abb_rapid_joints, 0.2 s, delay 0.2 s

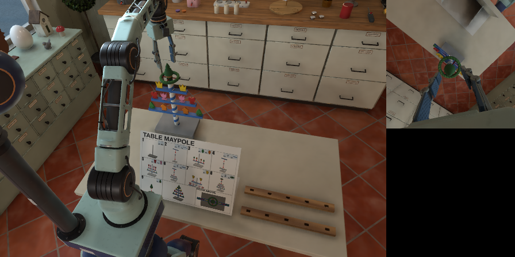R joints -7 41 -3 47 2 93 130, 636 59 427, 0 -1 -100, -82 57 -1, 60. Torso joints 372. Base. Camera -293 -397 1065, 64 25 -72, 29 -95 -8
MoveAbsJ [-7.2,40.6,-3.2,46.8,1.6,92.5,129.8], vmax, fine, tool0;
g_MoveTo 60.2;
Set_torso [371.7];
Set_base [0.0,0.0,0.0];

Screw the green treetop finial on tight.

MoveAbsJ [-7.9,29.9,-3.6,55.8,1.3,94.4,129.7], vmax, fine, tool0;
Set_base [0.0,0.1,0.0];
